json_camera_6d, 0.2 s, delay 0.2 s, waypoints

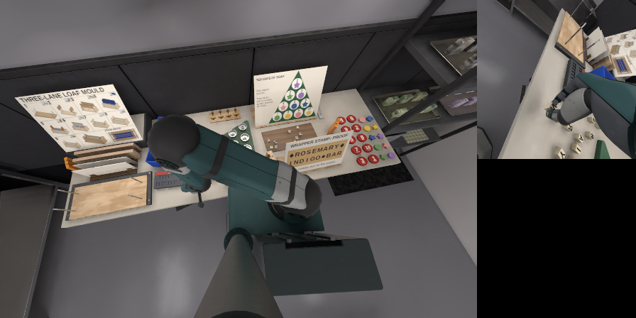R -228 168 842, 15 34 93, -98 -9 19, 3, tips 15 34 124, 16 59 125, 7 45 63. Base. Head -3 68. Camera 893, 0 -37 -93
{"arm": {"position": [-0.228, 0.168, 0.842], "rotation": [-0.146, 0.937, -0.319, -0.978, -0.087, 0.192], "gripper": 0.003, "thumb": [0.015, 0.034, 0.124], "index": [0.016, 0.059, 0.125], "middle": [0.007, 0.045, 0.063]}, "base": [0.000, 0.000, 0.000], "head": [-0.046, 1.187]}

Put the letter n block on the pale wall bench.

{"arm": {"position": [-0.230, 0.183, 0.864], "rotation": [-0.139, 0.937, -0.320, -0.980, -0.083, 0.181], "gripper": 0.000, "thumb": [0.017, 0.043, 0.121], "index": [0.018, 0.049, 0.122], "middle": [0.007, 0.045, 0.063]}, "base": [0.000, 0.000, 0.000], "head": [-0.047, 1.187]}
